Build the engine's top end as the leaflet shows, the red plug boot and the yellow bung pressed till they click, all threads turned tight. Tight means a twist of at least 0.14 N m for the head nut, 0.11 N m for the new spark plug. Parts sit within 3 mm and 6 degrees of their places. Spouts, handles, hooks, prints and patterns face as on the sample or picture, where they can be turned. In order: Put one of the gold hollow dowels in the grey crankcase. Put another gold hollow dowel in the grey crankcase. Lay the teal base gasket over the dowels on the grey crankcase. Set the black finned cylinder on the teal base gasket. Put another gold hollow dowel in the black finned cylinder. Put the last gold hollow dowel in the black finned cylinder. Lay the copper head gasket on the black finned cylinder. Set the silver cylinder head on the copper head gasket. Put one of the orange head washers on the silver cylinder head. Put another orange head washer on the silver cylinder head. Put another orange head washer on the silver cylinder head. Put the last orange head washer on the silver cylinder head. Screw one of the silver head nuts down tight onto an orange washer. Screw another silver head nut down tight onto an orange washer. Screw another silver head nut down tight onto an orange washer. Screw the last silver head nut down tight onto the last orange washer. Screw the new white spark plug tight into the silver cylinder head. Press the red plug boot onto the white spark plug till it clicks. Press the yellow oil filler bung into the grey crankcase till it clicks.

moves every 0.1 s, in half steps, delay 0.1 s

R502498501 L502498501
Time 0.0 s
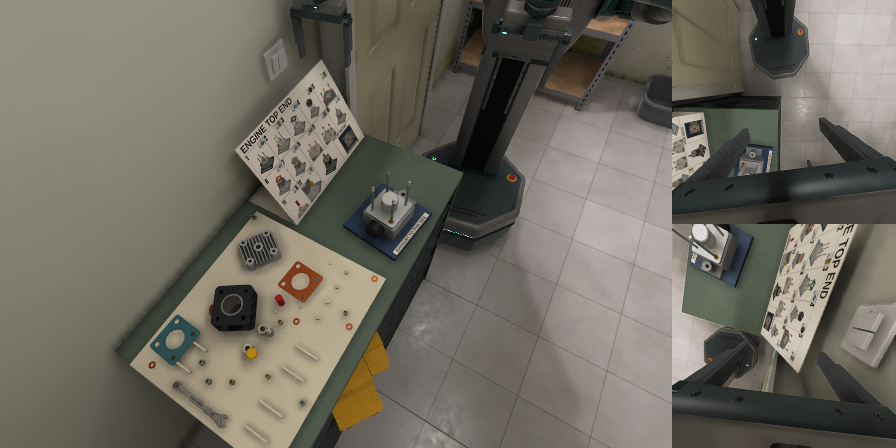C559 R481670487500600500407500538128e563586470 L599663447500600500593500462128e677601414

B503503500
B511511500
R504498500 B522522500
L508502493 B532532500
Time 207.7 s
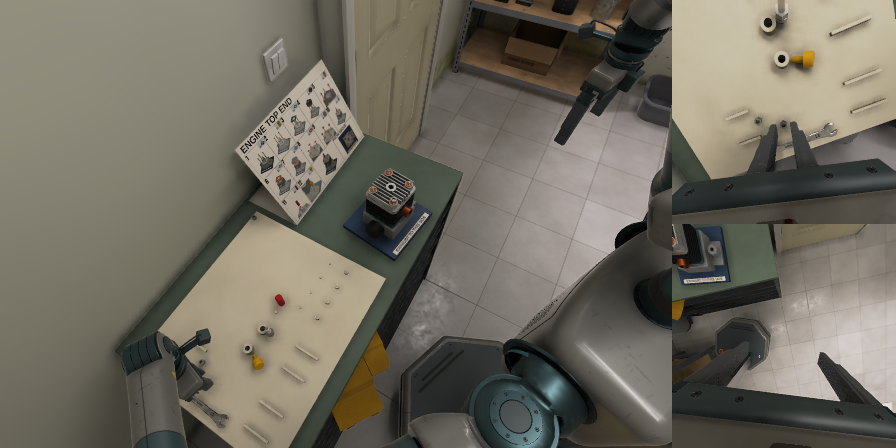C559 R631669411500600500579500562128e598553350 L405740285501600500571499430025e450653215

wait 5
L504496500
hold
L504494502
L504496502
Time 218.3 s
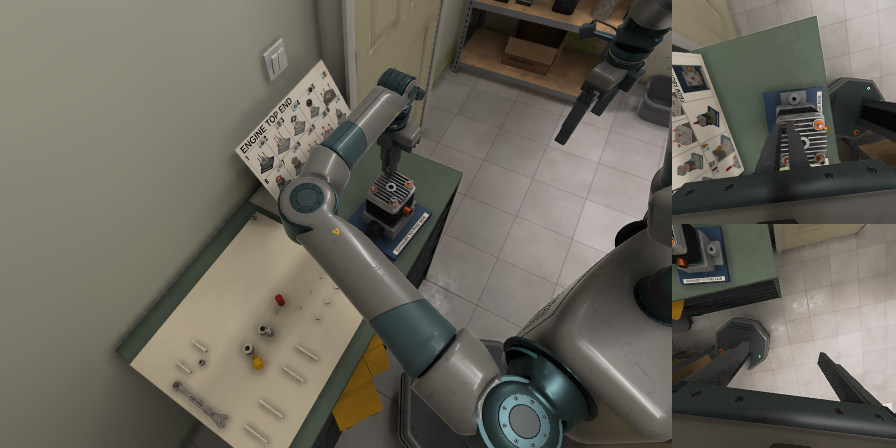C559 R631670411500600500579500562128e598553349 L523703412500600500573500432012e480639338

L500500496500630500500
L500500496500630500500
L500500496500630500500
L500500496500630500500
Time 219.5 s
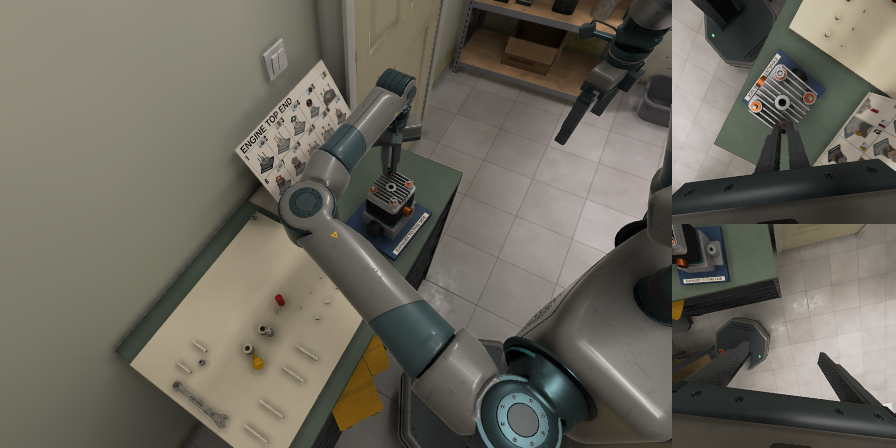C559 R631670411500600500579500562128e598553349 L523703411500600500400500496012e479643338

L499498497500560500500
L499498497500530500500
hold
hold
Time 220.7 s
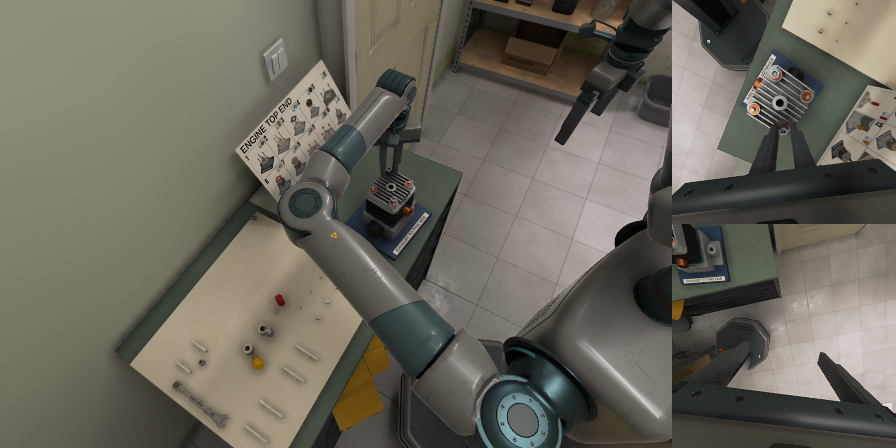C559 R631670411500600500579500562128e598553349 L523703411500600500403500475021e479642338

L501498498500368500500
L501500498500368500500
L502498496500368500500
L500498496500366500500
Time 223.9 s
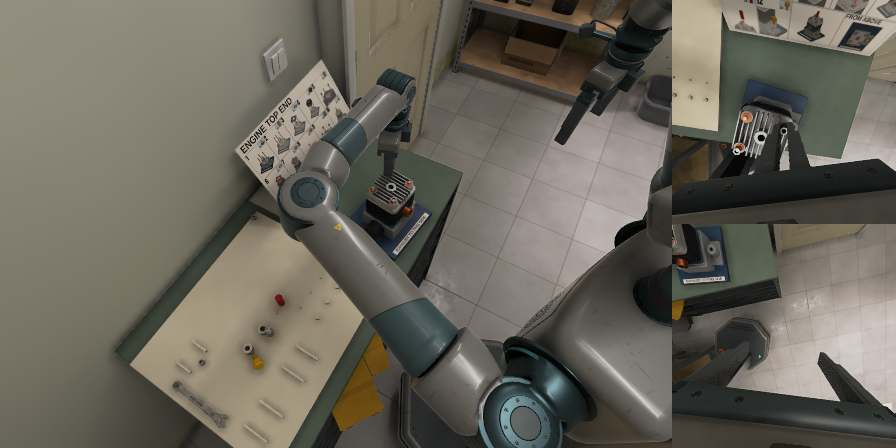C559 R631670411500600500579500562128e598553349 L523704411500600500542500591012e480636338

L500498496500632500500
L500498496500632500500
L500498496500634500500
L500498496500634500500
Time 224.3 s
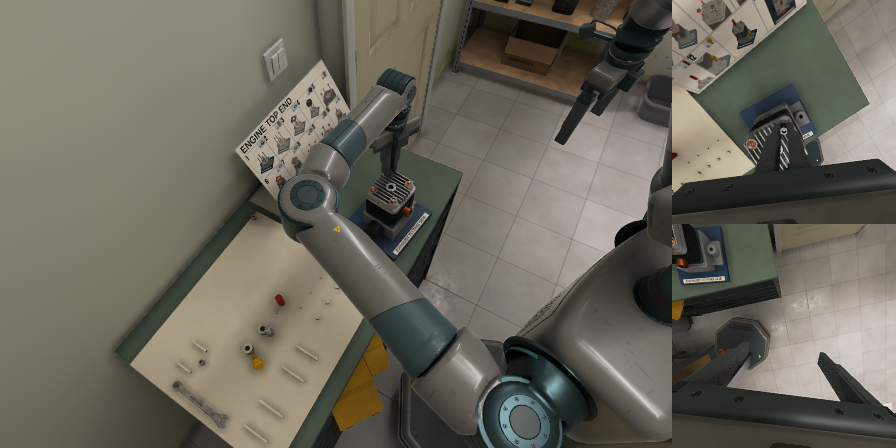C559 R631670411500600500579500562128e598553349 L523704411500600500591500542012e480637338

L500498496500634500500
L500498496500632500500
L500498496500632500500
L500498496500632500500
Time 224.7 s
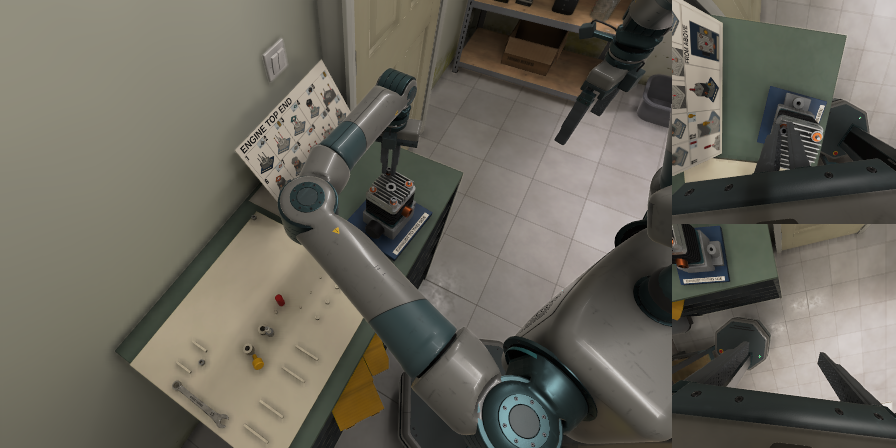C559 R631670411500600500579500562128e598553349 L523704411500600500593500463012e480639338

L500498496500632500500
L500498496500632500500
L500498496500634500500
L500498496500634500500
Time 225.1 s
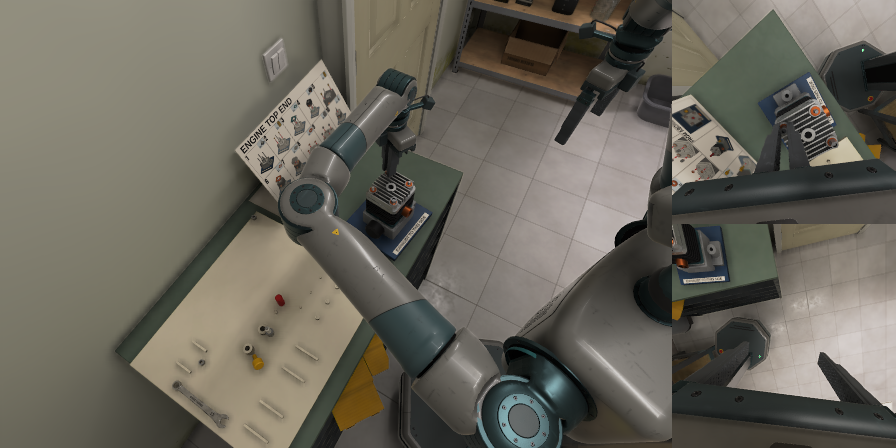C559 R631670411500600500579500562128e598553349 L523704411500600500538500408012e480640338

L500498496500634500500
L500498496500632500500
L500498496500632500500
L500498496500632500500
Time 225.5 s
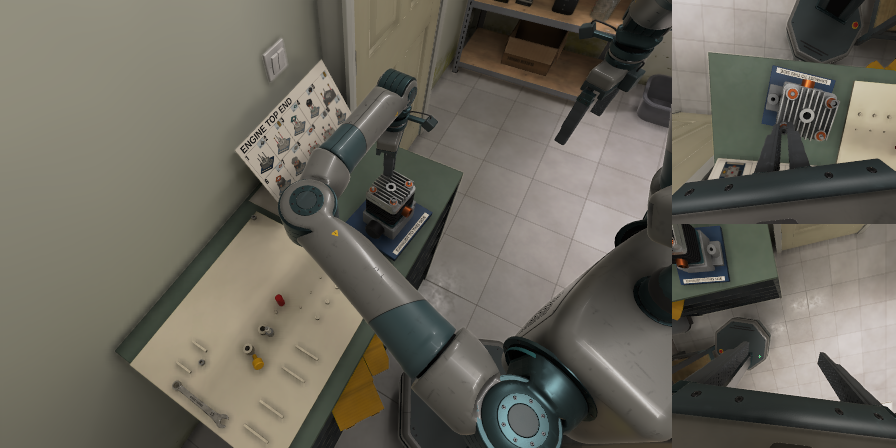C559 R631670411500600500579500562128e598553349 L523704411500600500460500409012e480641338

L499498497500632500500
L499498497500632500500
L499498497500634500500
L499498497500630500500
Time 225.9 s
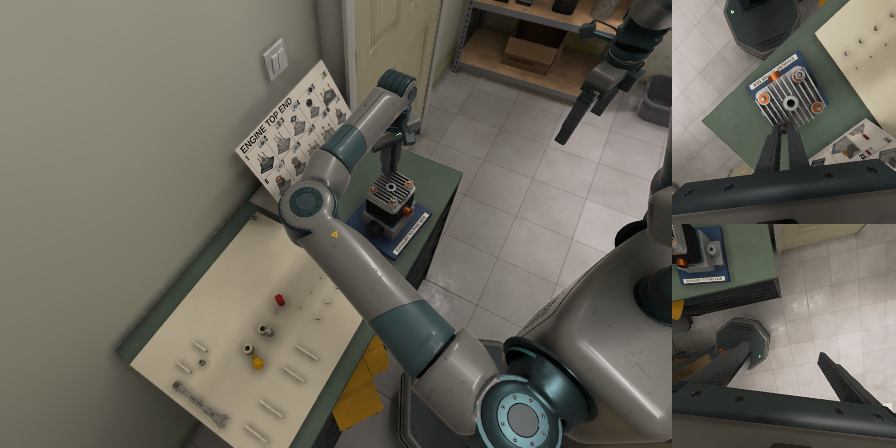C559 R631670411500600500579500562128e598553349 L523704411500600500406500465012e480642338

L499498497500618500500
L499498497500598500500
L499498497500562500500
L500498496500530500500
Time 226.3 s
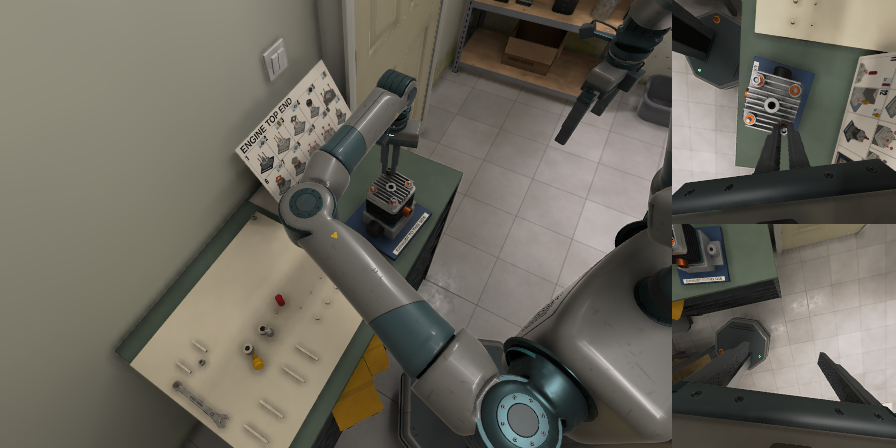C559 R631670411500600500579500562128e598553349 L523704411500600500405500533012e479643338

hold
hold
hold
L500498496500484500510
L499498497500464500509
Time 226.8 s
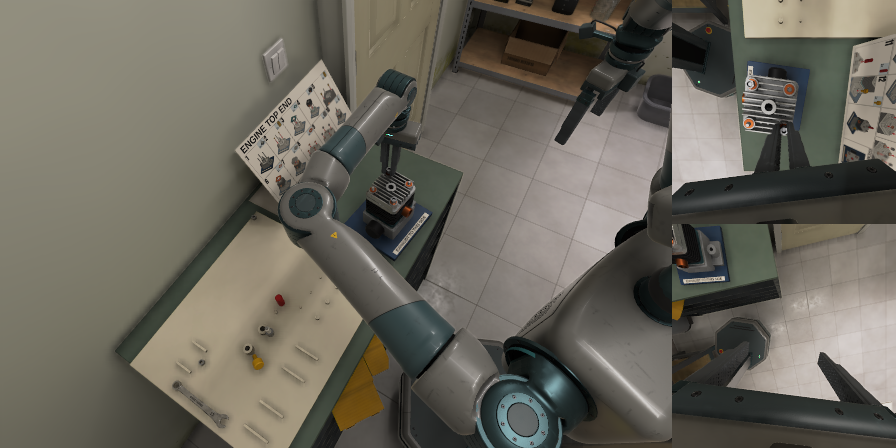C559 R631670411500600500579500562128e598553349 L523704411500600500408500539012e479643338

L501498498500428500500
L501498498500396500500
L503498497500376500500
L501498498500368500500e502492501
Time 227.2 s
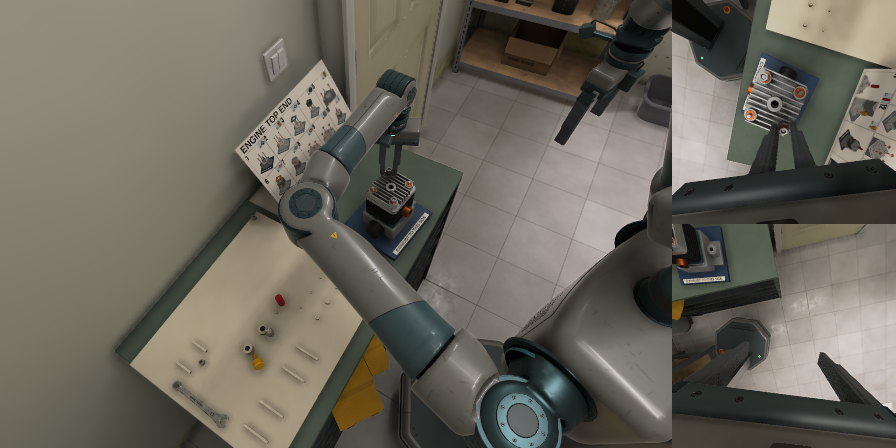C559 R631670411500600500579500562128e598553349 L523704411500600500400500495021e479643338

L501498498500368500500
L499498497500368500500
L502498496500368500500
L502498496500366500500
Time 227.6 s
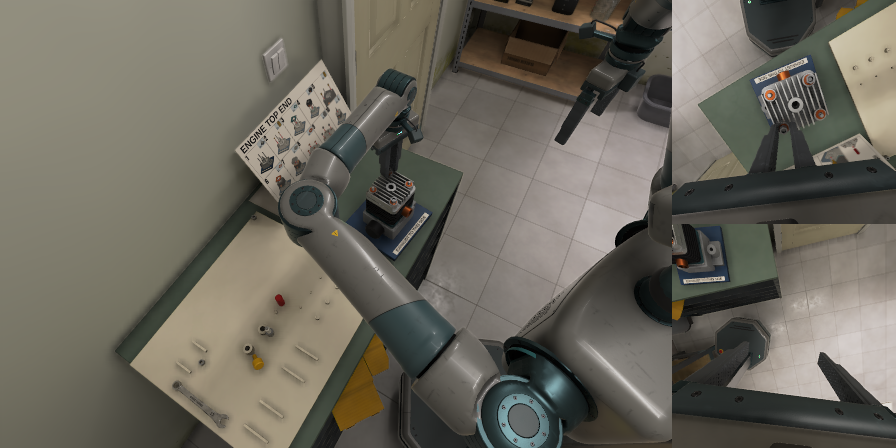C559 R631670411500600500579500562128e598553349 L523704411500600500434500425021e480641338

L501498498500366500500
L499498497500368500500
L499498497502368501500
L500498496502368501500
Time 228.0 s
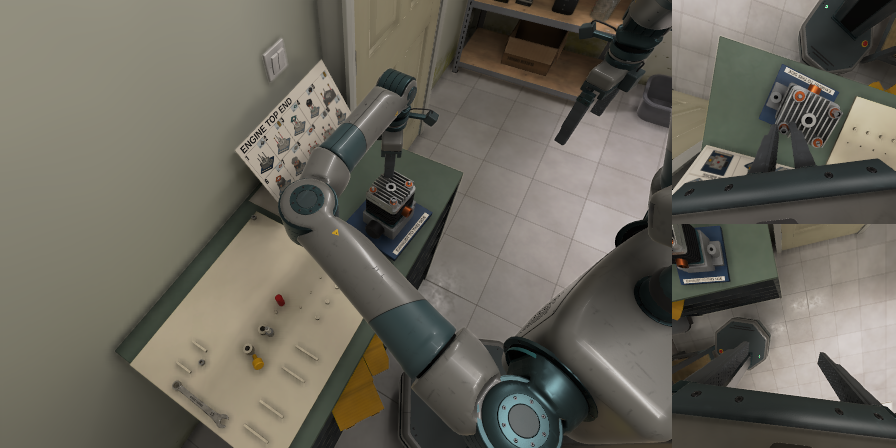C559 R631670411500600500579500562128e598553349 L523704411500600499499499400021e480641338

L502498496502366501500
L501498498500368500500
L501498498500368500500
L501498498500368500500
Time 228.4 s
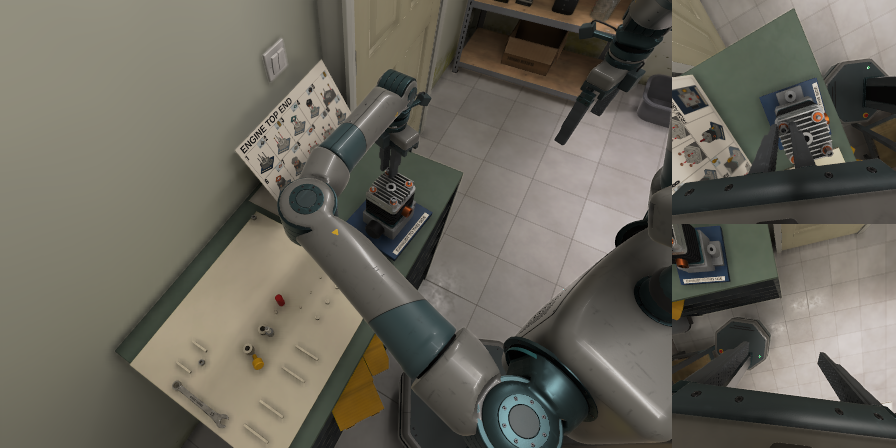C559 R631670411500600500579500562128e598553349 L523704411500600500578500437021e480640338

L501496498502366501500
L501496498502366501500e501488498
L499498497500368500500
L500498496500368500500
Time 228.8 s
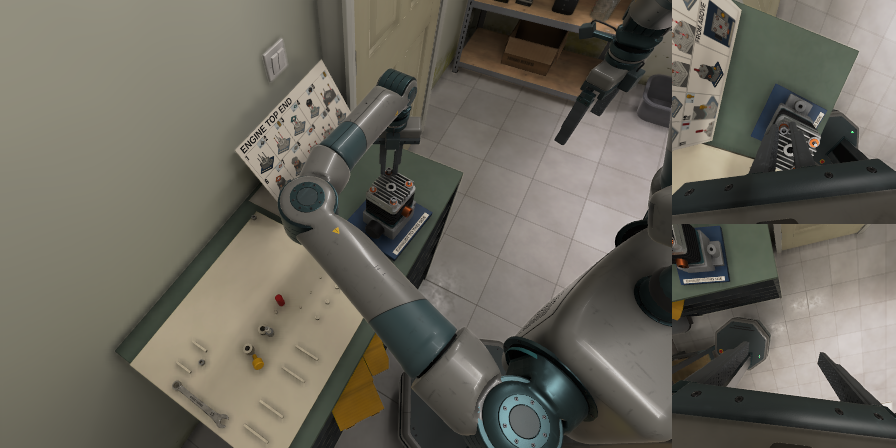C559 R631670411500600500579500562128e598553349 L523704411500600500600500503021e480638338

L502498496500368500500
L501498498502366501500
L501498498500366500500
L499498497500370500500
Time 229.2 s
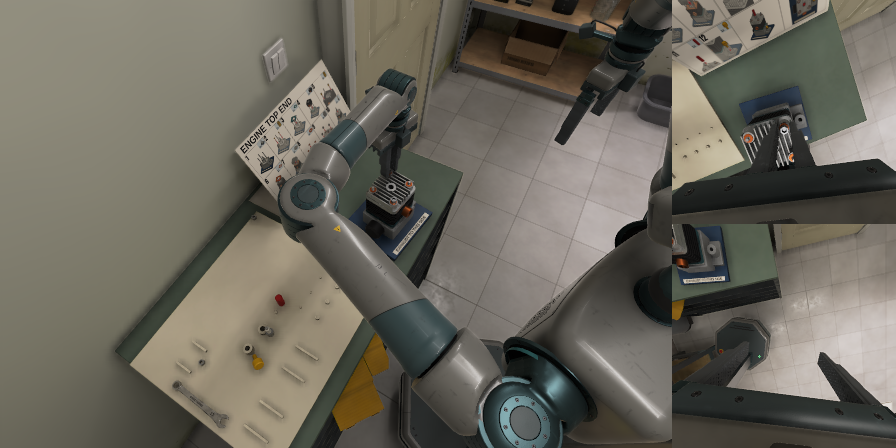C559 R631670411500600500579500562128e598553349 L523704411500600500567500574021e480636338

L501498498500384500500
L502498496500404500500
L502498496500438500500
hold
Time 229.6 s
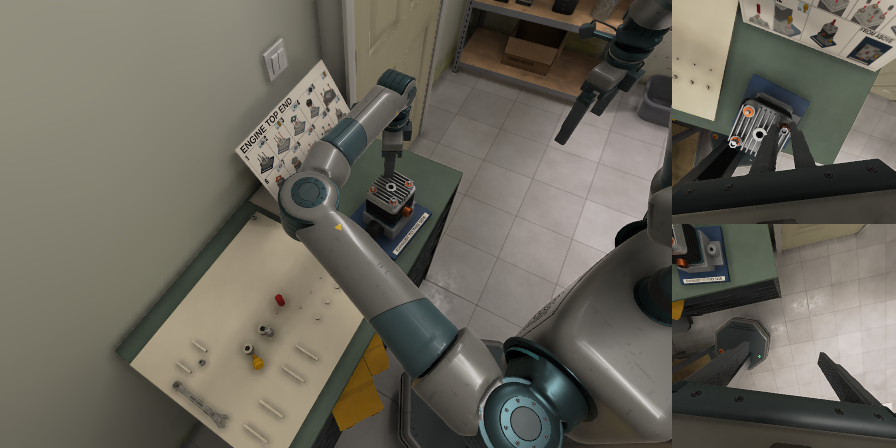C559 R631670411500600500579500562128e598553349 L523704411500600500496500600021e480635338

hold
hold
hold
L501498498500516500479
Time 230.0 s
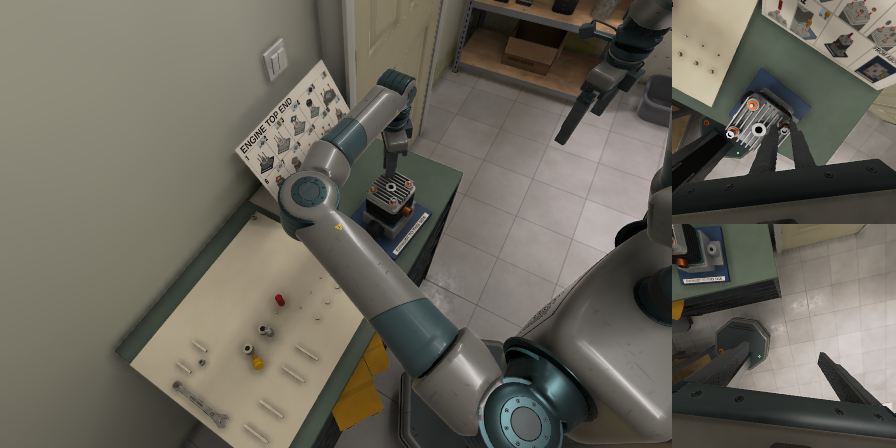C559 R631670411500600500579500562128e598553349 L523704411500600500488500599021e480635338

L501498498500536500500
L501498498500572500500
L502498496500602500500
L500498496500624500500
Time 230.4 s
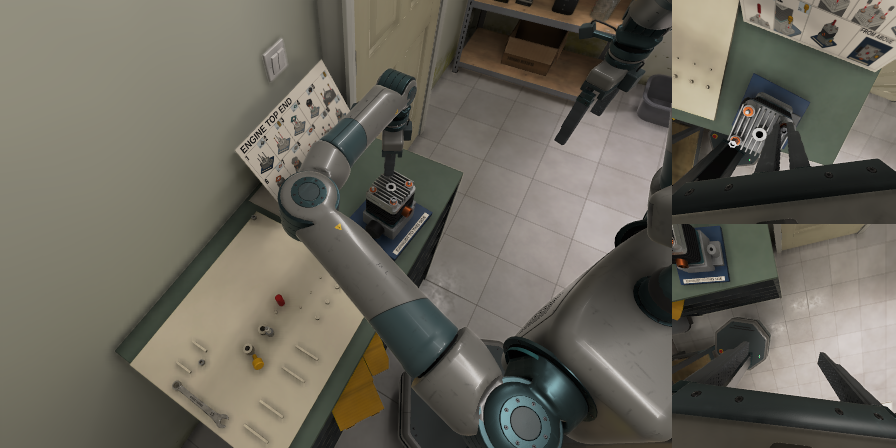C559 R631670411500600500579500562128e598553349 L523704411500600500524500597012e480636338

L500498496500630500500
L500498496500632500500
L500498496500632500500
L500498496500634500500
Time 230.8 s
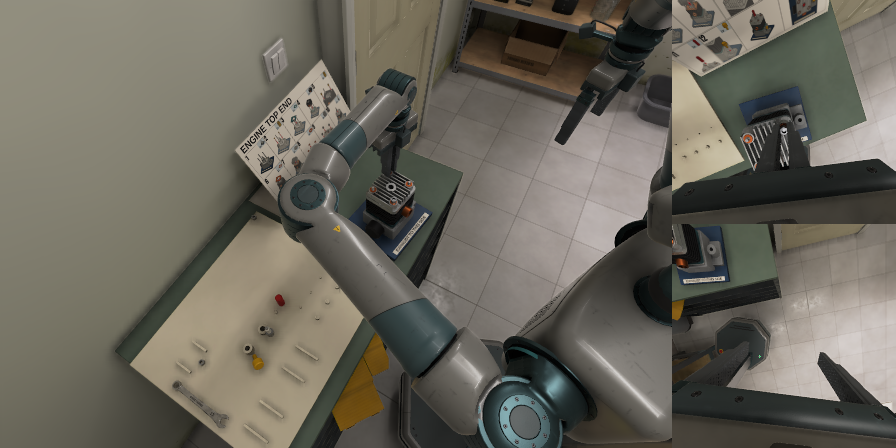C559 R631670411500600500579500562128e598553349 L523704412500600500586500551012e480637338

L500498496500634500500
L500498496500634500500
L500498496500632500500
L500498496500632500500
